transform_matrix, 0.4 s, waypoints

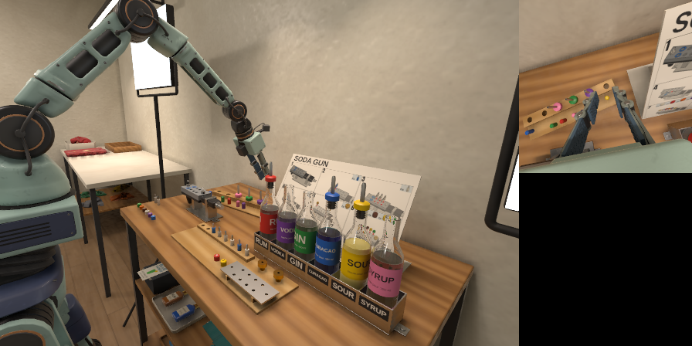R 697 -12 174, 50 2 -87, 2 -100 0, 34. Base. Camera 63 -734 422, 63 74 -24, 77 -64 1
matrix: 0.868 0.024 0.496 0.697 0.019 -1.000 0.015 -0.012 0.496 -0.004 -0.868 0.174; gripper: 0.034
base: 0.000 0.000 0.000

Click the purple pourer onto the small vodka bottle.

matrix: 0.862 0.073 0.501 0.732 0.058 -0.997 0.044 0.052 0.503 -0.009 -0.864 0.127
